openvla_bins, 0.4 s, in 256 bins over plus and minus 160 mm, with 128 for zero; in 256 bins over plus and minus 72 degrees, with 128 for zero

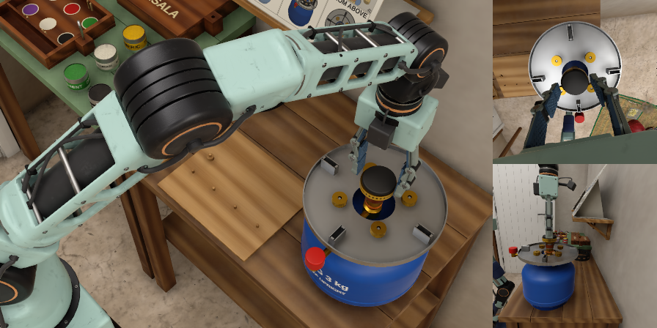R 211 14 1094, 2 57 82, 82 46 -34, 64. Camera 1214, -2 -57 -82

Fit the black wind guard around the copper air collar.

103 94 131 132 133 130 118
